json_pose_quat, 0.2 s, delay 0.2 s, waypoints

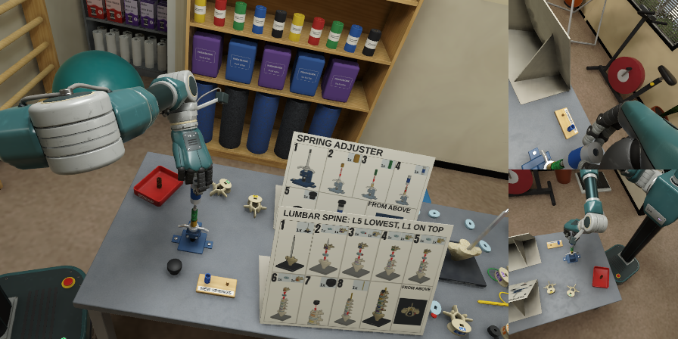R 551 -134 238, -1 0 -100, 23 -97 0, 17, tips 16 29 124, 24 60 125, 6 62 126, -10 42 56, -22 42 51. Base. Camera 426 -710 846, 31 67 -67, 95 -27 16
{"arm": {"position": [0.551, -0.134, 0.238], "rotation": [0.002, -0.993, -0.114, 0.003], "gripper": 0.017, "thumb": [0.016, 0.029, 0.124], "index": [0.024, 0.060, 0.125], "middle": [0.006, 0.062, 0.126], "ring": [-0.010, 0.042, 0.056], "little": [-0.022, 0.042, 0.051]}, "base": [0.000, 0.000, 0.000]}

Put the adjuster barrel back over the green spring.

{"arm": {"position": [0.552, -0.134, 0.231], "rotation": [0.001, -0.993, -0.114, 0.000], "gripper": 0.003, "thumb": [0.016, 0.043, 0.120], "index": [0.023, 0.054, 0.123], "middle": [0.006, 0.054, 0.122], "ring": [-0.010, 0.042, 0.057], "little": [-0.021, 0.041, 0.051]}}
